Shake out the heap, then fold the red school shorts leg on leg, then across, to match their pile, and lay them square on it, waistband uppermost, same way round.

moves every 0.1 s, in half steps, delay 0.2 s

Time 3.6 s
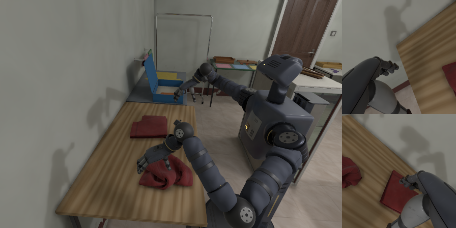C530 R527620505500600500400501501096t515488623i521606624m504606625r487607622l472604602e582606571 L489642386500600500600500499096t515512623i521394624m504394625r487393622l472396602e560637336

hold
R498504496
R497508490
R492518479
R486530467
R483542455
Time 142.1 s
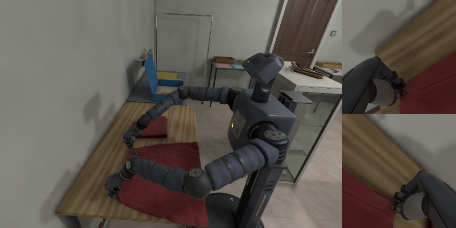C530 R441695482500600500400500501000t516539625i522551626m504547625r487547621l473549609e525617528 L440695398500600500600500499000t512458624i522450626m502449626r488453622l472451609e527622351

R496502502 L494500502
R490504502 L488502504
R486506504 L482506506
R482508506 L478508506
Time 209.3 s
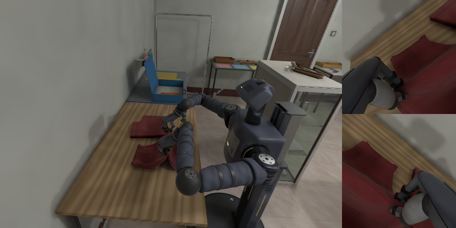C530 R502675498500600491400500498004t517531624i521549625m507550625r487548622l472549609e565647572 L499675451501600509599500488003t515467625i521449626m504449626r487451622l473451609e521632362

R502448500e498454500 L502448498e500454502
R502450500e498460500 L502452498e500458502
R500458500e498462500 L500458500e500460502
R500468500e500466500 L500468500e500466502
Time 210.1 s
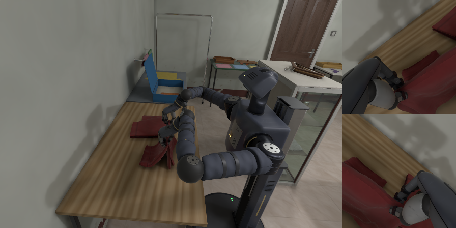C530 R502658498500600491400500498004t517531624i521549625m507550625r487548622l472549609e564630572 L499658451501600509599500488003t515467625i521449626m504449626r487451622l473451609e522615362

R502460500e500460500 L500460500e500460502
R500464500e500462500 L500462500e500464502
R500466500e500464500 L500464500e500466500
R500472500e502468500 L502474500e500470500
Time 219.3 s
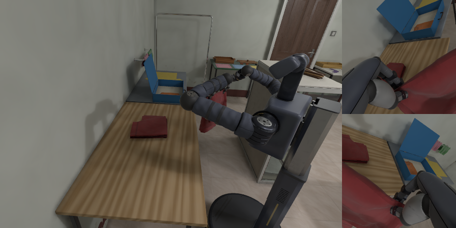C530 R605626565484599504428485568004t515531624i521550625m507551625r487548622l472549609e701612573 L570626534497599516562515423002t517466625i521448626m504449626r487452622l473451609e526593453

B500500450
R497498497 B500500458
L497498498 B500500467
B500500476
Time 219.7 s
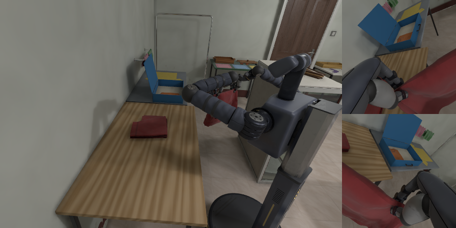C530 R625626571484599507439485578004t515531624i521550625m507551625r487548622l472549609e721612563 L586626545499599517549515414002t517466625i521448626m504449626r487452622l473451609e530593472

B500500487
R497498498 L498500496 B502500496
B509500500
R497500501 Lm501512493 B521500501
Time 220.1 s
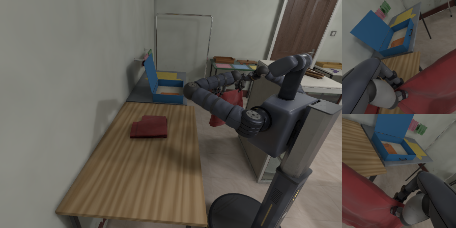C530 R630626572485599507443485581004t515531624i521550625m507551625r487548622l472549609e726612560 L590626548500599517545515412002t517466625i521448626m504449626r487452621l473451609e531593478

B534500500
B545500500
B554500500
B560500500
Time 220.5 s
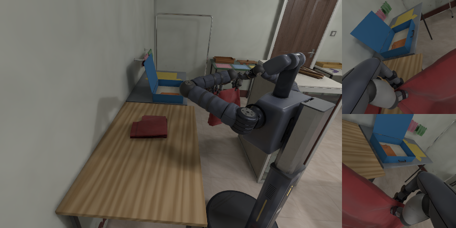C530 R623626582485599508443485581004t515531624i521550625m507551625r487548622l472549609e719613571 L583626558500599517545515412002t518466625i521448626m506449626r487452621l473451609e523593489

B564500500
R500498500500498500500 B565500500
B563500500
B558500499
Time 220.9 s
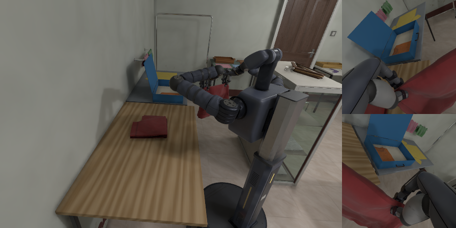C530 R608626605485599507443485581004t515531624i521550625m507551625r487548622l472549609e704613594 L568626581500599517545515412002t518466625i521448626m506449626r487452621l473451609e509593511

B552500499
B543500500
B532500500
B520500500
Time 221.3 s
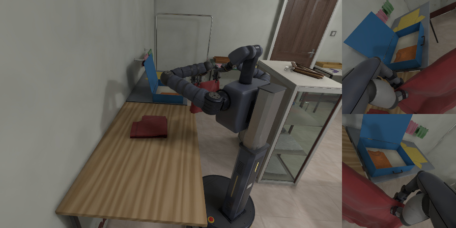C530 R594626627485599507443486581004t515531624i521550625m507551625r487548622l472549609e692613612 L554626602500599516545514412002t518466625i521448626m506449626r487452621l473451609e496593530

B508500501
B501500507
B499500519
B499500532
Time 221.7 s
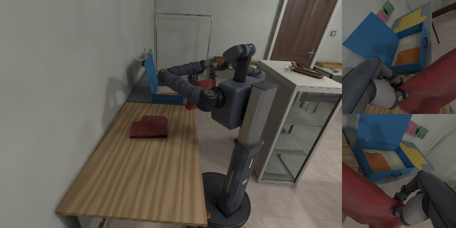C530 R592626629485599507442485580004t515531624i521550625m507551625r487548622l472549609e688613617 L552626604500599516545515412002t518466625i521448626m506449626r487452621l473451609e493593534

R493500500 L493500500 B500500545
B500500555
B500500563
R500498497 B500500569
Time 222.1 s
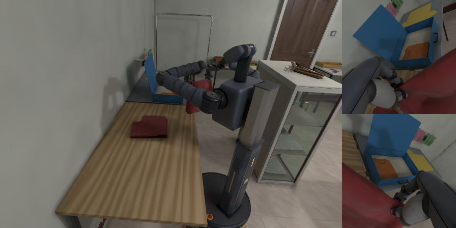C530 R576626625484599505433485572004t515531624i521550625m507551625r487548622l472549609e673613626 L539626596498599516556515418002t518466625i521448626m506449626r487452621l473451609e490593518

B500500574
L499498499 B500500577
B500500578
L500500497500498500500 B500500576
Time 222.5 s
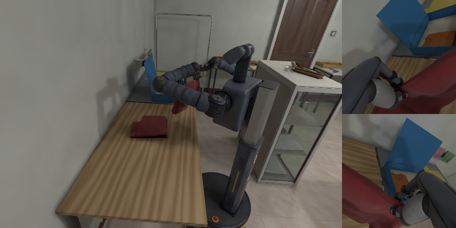C530 R546626612483599501417485554004t516531624i521550625m507551625r487548622l472549609e644613636 L518626575494599516574515435002t517466625i521448626m506449626r487452621l473451609e488593491

Le500492500 B500500571
L502498499 B500500565
B500500557
L501500502 B500500547
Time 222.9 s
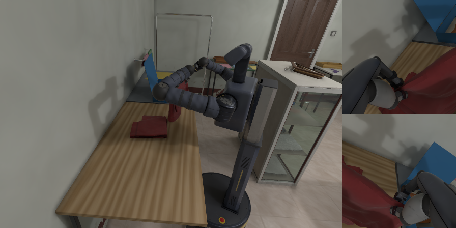C530 R524626596483599498408485535004t516531624i521550625m507550625r487548622l472549609e614612639 L504626553491599514586515452002t517466625i521448626m506449626r487452621l473451609e493592465

B500500535
R503498501 B500500523
L503498503 B500500511
R505498503 L505498503500502500500
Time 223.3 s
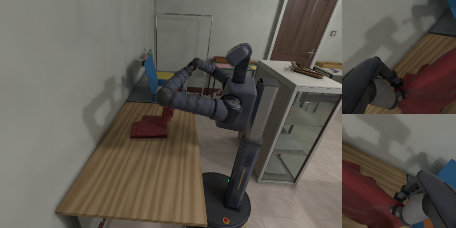C530 R515626587484599496405485526004t517531624i521550625m507550625r487548622l472549609e598612639 L499626543490599513591515461002t516466625i521448626m506449626r487452622l473451609e497592452

hold
hold
hold
hold
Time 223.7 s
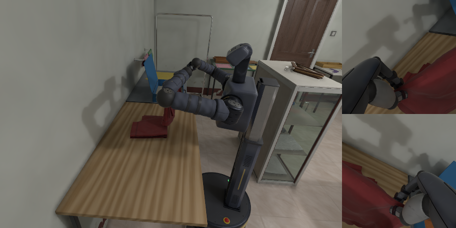C530 R515626587484599496405485526004t517531624i521550625m507550625r487548622l472549609e598612639 L500626543490599513590515460002t516466625i521448626m506449626r487452622l473451609e498592451

hold
hold
hold
hold
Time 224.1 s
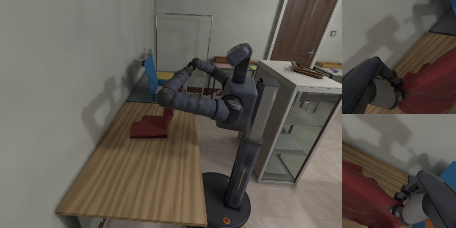C530 R515626587484599496405485526004t517531624i521550625m507550625r487548622l472549609e598612639 L499626543490599513590515460002t516466625i521448626m506449626r487452622l473451609e497592451

hold
hold
hold
hold
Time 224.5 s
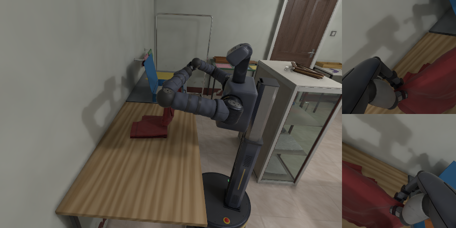C530 R515626587484599496405485526004t517531624i521550625m507550625r487548622l472549609e598612639 L499626543490599513590515460002t516466625i521448626m506449626r487452622l473451609e497592451

hold
hold
hold
hold
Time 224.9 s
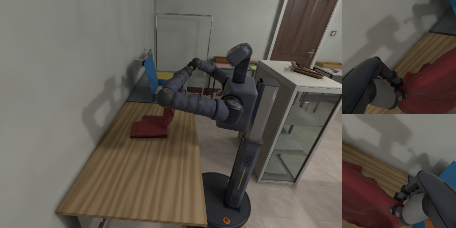C530 R515626587484599496405485526004t517531624i521550625m507550625r487548622l472549609e598612639 L499626543490599513590515460002t516466625i521448626m506449626r487452622l473451609e497592451

hold
hold
hold
hold
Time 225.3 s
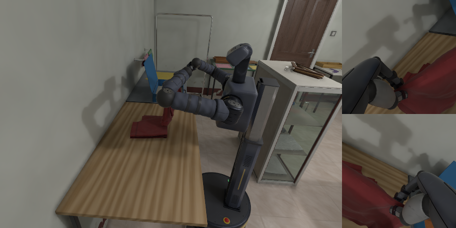C530 R515626587484599496405485526004t517531624i521550625m507550625r487548622l472549609e598612639 L499626543490599513590515460002t516466625i521448626m506449626r487452622l473451609e498592451

hold
hold
hold
hold
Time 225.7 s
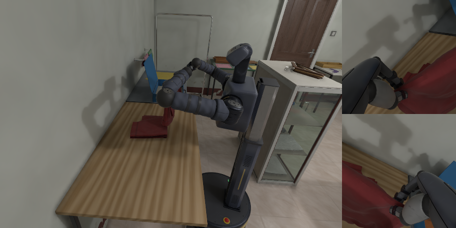C530 R515626587484599496405485526004t517531624i521550625m507550625r487548622l472549609e598612639 L499626543490599513590515460002t516466625i521448626m506449626r487452622l473451609e498592451

hold
hold
hold
hold
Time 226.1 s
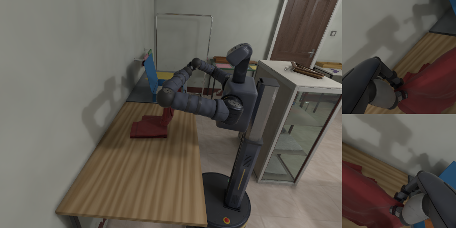C530 R515626587484599496405485526004t517531624i521550625m507550625r487547622l472549609e598612639 L499626543490599513590515460002t516466625i521448626m506449626r487452622l473451609e498592451

hold
hold
hold
hold
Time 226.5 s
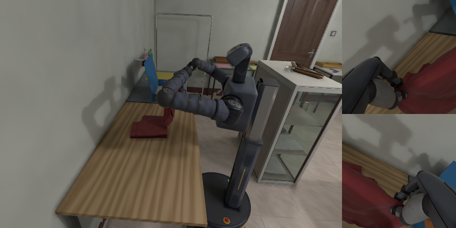C530 R515626587484599496405485526004t517531624i521550625m507550625r487547622l472549609e598612639 L499626543490599513590515460002t516466625i521448626m506449626r487452622l473451609e498592451

hold
hold
R496500499 L497500499
R489500497501498502500 L491500497501498502500
